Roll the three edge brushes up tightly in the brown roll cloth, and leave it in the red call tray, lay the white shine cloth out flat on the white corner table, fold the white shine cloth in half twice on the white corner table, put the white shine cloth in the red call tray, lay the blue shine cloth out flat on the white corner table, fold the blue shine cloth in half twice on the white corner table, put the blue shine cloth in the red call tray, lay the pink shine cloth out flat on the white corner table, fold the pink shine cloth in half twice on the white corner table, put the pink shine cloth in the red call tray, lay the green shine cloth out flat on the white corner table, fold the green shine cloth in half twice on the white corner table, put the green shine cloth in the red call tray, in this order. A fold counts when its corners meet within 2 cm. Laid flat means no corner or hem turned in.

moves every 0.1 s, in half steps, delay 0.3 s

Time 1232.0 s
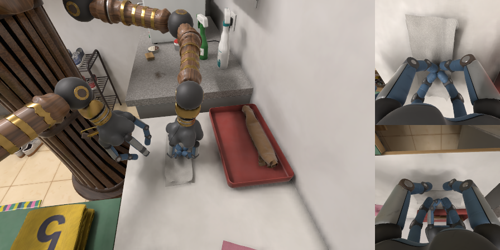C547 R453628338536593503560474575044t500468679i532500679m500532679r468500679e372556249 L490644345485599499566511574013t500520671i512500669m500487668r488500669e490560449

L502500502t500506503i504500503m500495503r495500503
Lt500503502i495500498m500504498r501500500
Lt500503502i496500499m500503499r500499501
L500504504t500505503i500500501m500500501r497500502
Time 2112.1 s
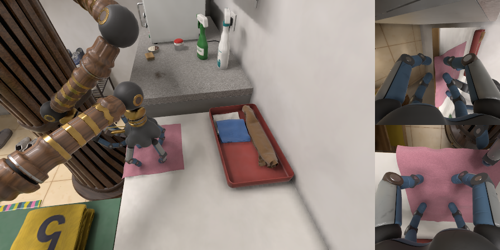C547 R457643345500600499559501581099t500440679i559500679m500559678r440500679e391567266 L428646372579561508536444575049t500534679i534500679m500466679r466500679e451538384

Rm500502501 L508502503t500499500i499500500m500501500r502500500
L504500504t500497500i497500500m500503500r503500500
L500498506t500498499i497500499m500504499r503500499
Rt500500499 L498496506t500492496i488500495m500512495r511500495
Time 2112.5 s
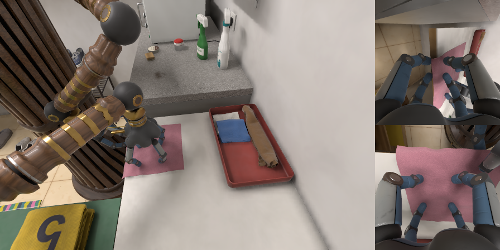C547 R457643345500600500559500581099t500440679i559500679m500559679r440500679e391567266 L430647372579561508536444575047t500533679i533500678m500467679r466500679e452538385

L496494506t500486494i480500491m500521490r519500491
Rm500502501 L494494506t500487494i481500491m500520490r519500491
L494496504t500489495i484500492m500517491r516500492
Rr501500500 L494496504i492500496m500508496r509500496
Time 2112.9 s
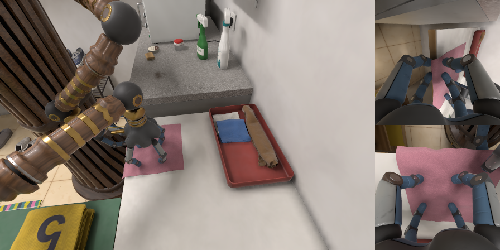C547 R457643345500600500559500581099t500440678i559500679m500559679r440500679e391568266 L430646373579561508536444575028t500525675i523500675m500477675r477500675e453537385

Rm500503501 L496496506t500495498i492500496m500508496r508499496
L498496506t500494498i491500496m499509496r510499496
L498496506i490500495m499510495r510499495
L496496506t500494498i490500495
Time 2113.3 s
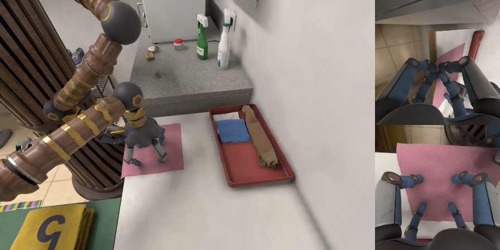C547 R457643345500600500559500581099t500440678i560500679m500559679r440500679e391568266 L429645373579561508536444575007t500516671i512500670m501489669r488501670e453537385

L496494506t500493497i489500494m499511494r511499494
L496494506
L496496506t500492496i488500493m499512493r512498493
Rm500504501 L496498504r513498493
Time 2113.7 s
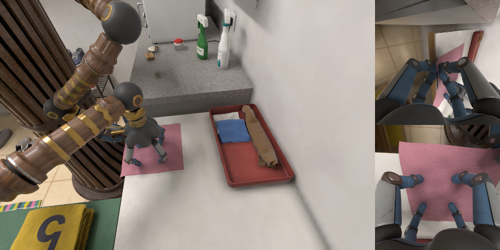C547 R457643345500600500559500581099t500440678i560500679m500559679r441500679e390568266 L429645374579561508536444575005t500514672i511500671m501490671r489502671e453537385

L496498504i487500493m499513493
Rt500500501r500500501 L494498506m499513492r513498492
L494500506t500492495
Ri498500500 L496500504t500491495i486500491m499514491r514498491
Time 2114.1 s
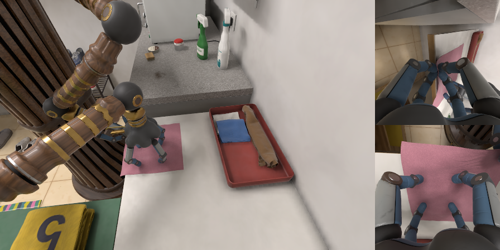C547 R457643345500600500559500581100t500440678i561500679m500559679r441500679e390568266 L428644375579561508536444575005t500514673i511500671m501489671r489502672e453537385

hold
Ri497499500
Lt500491495
Ri496499500
Rr500501500
Rm501503501 Lm499515491
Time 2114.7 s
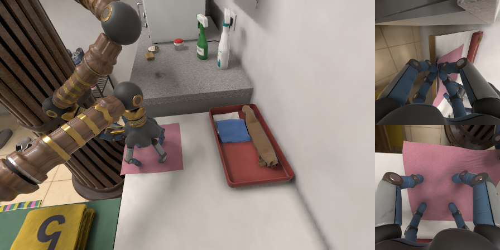C547 R457643345500600500559500581100t500440679i560500679m500560679r440500679e391567266 L428644375579561508536444575004t500513674i511499672m501490672r489502672e453538385

Lt500491495i485501492
Lr515498491
Ri496499499 Li485501491
Lt500489494i484500490m500516490r516498490
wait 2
Ri500501500 Li483501490r516498490
Ri502501501 Lt500489493m499517489
hold
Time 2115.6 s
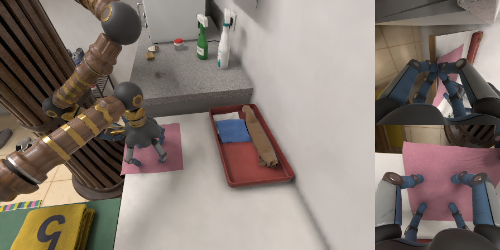C547 R457643345500600500559500580100t500440679i557499678m500560679r441500679e390568266 L428644375579561508536444575004t500513674i511499673m501490673r489502673e453538385

hold
Ri502500500m500502501r499500501 Lr517498489
R498500502t500502500i497500500m500498500r502500500 Lt500488493
R498494502t500506499i492500499m500493499r507500499 Li483500489
R500488502t500509498i487500497m500487497r512500497
R500482502t500500499i502500500m500499500r499500500 Li482501489m499518489
R496482500500500498500t500503501i498500501m500498501r502500501
R492486497t500502501i498500501m500498501r502500501
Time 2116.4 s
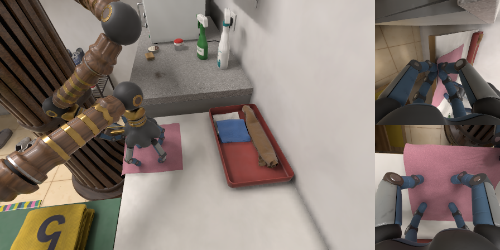C547 R457642345499600500559501581093t500444679i554500679m500556679r444500678e391567266 L428644375579561508536444575004t500513675i511499673m501490673r490502673e453538385

R487490489500500494500t500509500i496500500r504500500 Lt500487492
R482492481501500490500t500505500i495500500m500495500r504500500 Lr518498488
R476494476501500488500t500505500i496500500m500496500r504500500 Li482500488
R472494472503502486500m500496500r504500500
